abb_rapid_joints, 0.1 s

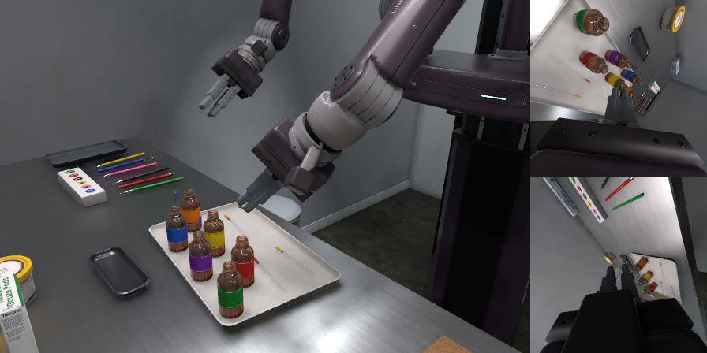R joints 34 27 28 115 -44 -46 124, 494 -344 1026, 81 7 -59, -57 37 -73, 14. L joints -10 66 -4 77 -109 -36 -19, 628 -34 976, 29 -61 -74, 38 -63 68, 3. Torso joints 788. Camera 961 411 1252, -58 -71 -40, -77 63 -1
T_ROB_R: MoveAbsJ [33.8,26.6,27.6,115.3,-44.5,-46.1,123.7], vmax, fine, tool0;
T_ROB_R: g_MoveTo 13.7;
T_ROB_L: MoveAbsJ [-9.7,66.2,-4.5,76.6,-109.5,-35.9,-18.6], vmax, fine, tool0;
T_ROB_L: g_MoveTo 2.7;
Set_torso [788.3];

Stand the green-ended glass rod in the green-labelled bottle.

T_ROB_L: MoveAbsJ [-9.0,62.9,-2.9,79.2,-104.6,-32.9,-31.9], vmax, fine, tool0;
T_ROB_L: g_MoveTo 0.0;
